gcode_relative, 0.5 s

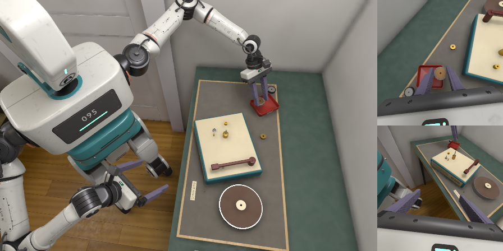R 328 35 167, -4 71 -71, 100 5 0, 128. L 380 616 106, 49 -10 -87, -18 -98 1, 41. Base. Camera 642 -14 963, -40 31 -86, 68 73 -6

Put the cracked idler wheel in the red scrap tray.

T2 G91 G1 X7.9 Y44.1 Z-33.3 A0.4 B0.1 C3.6 S31.6
